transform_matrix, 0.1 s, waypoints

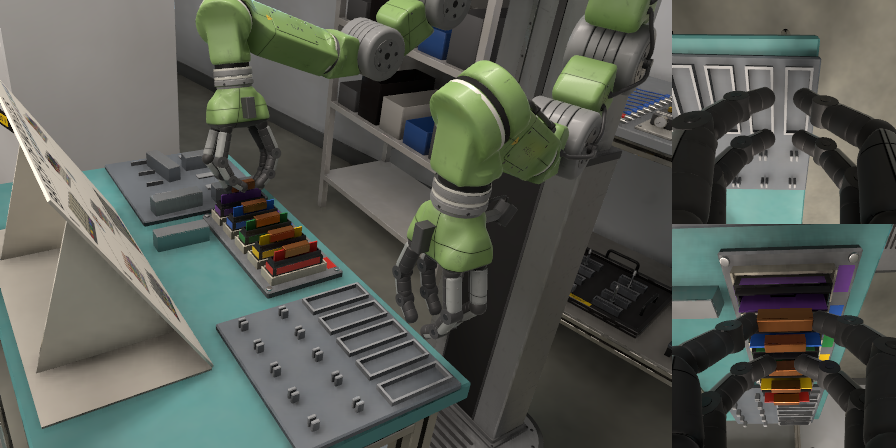R 494 -81 84, 0 32 -95, -100 0 0, 35, tips 18 -24 147, 18 27 146, -18 16 144, -18 -14 144. L 453 328 96, 0 0 -100, 2 100 0, 13, tips 19 14 146, 18 -15 146, -18 -15 146, -18 15 146. Base. Camera 890 718 542, -51 -70 -51, -84 54 10
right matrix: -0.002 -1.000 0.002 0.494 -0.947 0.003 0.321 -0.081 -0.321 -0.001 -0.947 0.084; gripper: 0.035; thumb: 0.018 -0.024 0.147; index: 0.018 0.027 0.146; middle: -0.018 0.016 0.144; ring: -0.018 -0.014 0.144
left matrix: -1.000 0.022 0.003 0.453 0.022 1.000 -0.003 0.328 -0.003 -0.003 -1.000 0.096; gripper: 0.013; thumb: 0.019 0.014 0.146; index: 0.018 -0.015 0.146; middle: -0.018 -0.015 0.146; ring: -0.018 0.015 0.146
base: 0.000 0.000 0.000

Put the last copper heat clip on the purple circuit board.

right matrix: -0.002 -1.000 0.002 0.494 -0.947 0.003 0.322 -0.081 -0.322 -0.002 -0.947 0.078; gripper: 0.019; thumb: 0.018 -0.013 0.143; index: 0.018 0.012 0.142; middle: -0.018 0.011 0.142; ring: -0.018 -0.010 0.142
left matrix: -1.000 0.022 0.002 0.453 0.022 1.000 -0.003 0.327 -0.002 -0.003 -1.000 0.096
base: 0.001 -0.001 0.000
